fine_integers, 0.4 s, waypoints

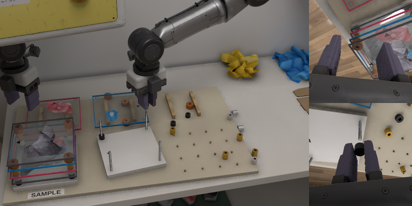R 92 -244 934, 0 0 -100, 26 -96 0, 15. L 164 76 966, 0 0 -100, -71 -71 1, 56. Base. Camera -801 46 1628, 76 -26 -60, -33 -94 0
9150,-24442,93423,31098,4157,15,1491,16378,7605,96561,28985,-11986,-45,5600,0,0,0

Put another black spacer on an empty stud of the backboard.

9166,-24470,90519,31126,4044,5,9,16353,7604,96535,28982,-11987,-52,5600,4,3,1
